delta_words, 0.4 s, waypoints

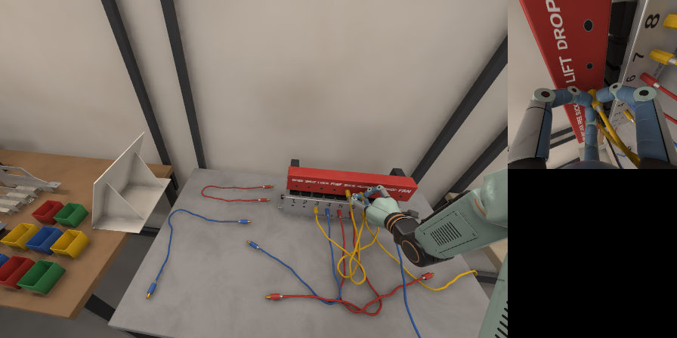R 370 533 473, -9 35 93, -55 76 -34, 10, tips 0 -8 128, 14 7 131, -14 5 131. Base. Camera 1565, 0 66 75, 100 0 0

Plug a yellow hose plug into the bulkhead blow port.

R up 1 away 3 tipaway 0 close 2t500499500i501500500m499500500 B500500500
